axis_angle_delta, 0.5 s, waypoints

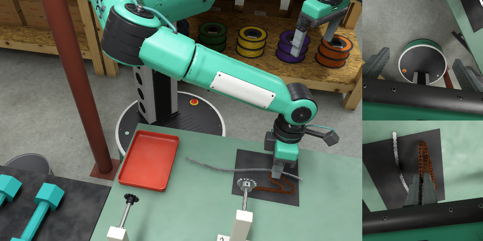R 719 -109 856, 13 -12 -98, 70 -69 18, 5. L 566 102 1071, 0 0 -100, 0 -100 0, 110. Camera 975 -556 1548, -57 36 -74, 54 84 0

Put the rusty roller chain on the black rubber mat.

right position: -2.3 -1.3 -2.6; rotation: 0.80 0.58 -0.15 0.2; gripper: 0.0
left position: 0.0 0.0 0.0; rotation: 0.29 -0.96 -0.06 0.1
